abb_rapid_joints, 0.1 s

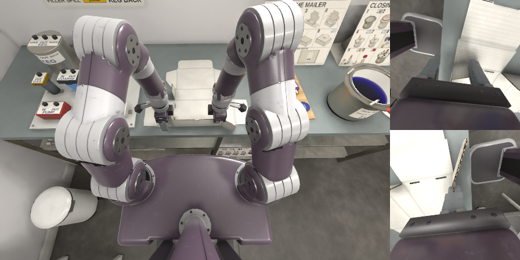R joints -17 35 2 131 -3 11 -71, 352 -100 63, 1 -1 -100, -100 -2 -1, 2. L joints -10 19 34 112 1 18 -80, 348 137 53, -6 1 -100, 100 2 -6, 67. Torso joints 689. Base. Head 0 66. Camera 2 0 741, 40 0 -91, 0 -100 0
T_ROB_R: MoveAbsJ [-17.4,35.4,2.1,131.5,-2.7,10.5,-71.3], vmax, fine, tool0;
T_ROB_R: g_MoveTo 2.4;
T_ROB_L: MoveAbsJ [-10.1,19.4,33.6,111.9,0.9,18.4,-79.6], vmax, fine, tool0;
T_ROB_L: g_MoveTo 66.8;
Set_torso [688.7];
Set_base [0.0,0.0,0.0];
Set_head [-0.1,66.0];

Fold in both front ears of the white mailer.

T_ROB_R: MoveAbsJ [-17.5,35.5,2.1,131.3,-3.9,10.8,-70.1], vmax, fine, tool0;
T_ROB_R: g_MoveTo 0.0;
T_ROB_L: MoveAbsJ [-15.9,19.8,33.8,111.1,-0.2,16.3,-72.8], vmax, fine, tool0;
